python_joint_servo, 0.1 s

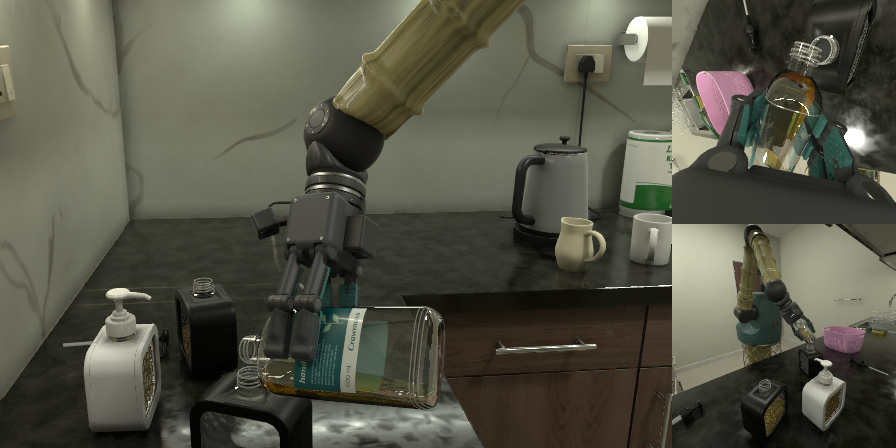R joints 154 -3 -15 113 -121 55 -15, 709 -204 171, 20 56 -81, -56 -61 -56, 53. Torso joints 542. Camera 750 376 455, -11 -96 -27, -99 11 0
arm.servo_j([2.689, -0.046, -0.261, 1.968, -2.111, 0.961, -0.255])
arm.gripper.move(0.053)
torso.move(0.542)

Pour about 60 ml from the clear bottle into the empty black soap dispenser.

arm.servo_j([2.672, -0.030, -0.266, 1.946, -2.125, 1.009, -0.222])
arm.gripper.move(0.043)
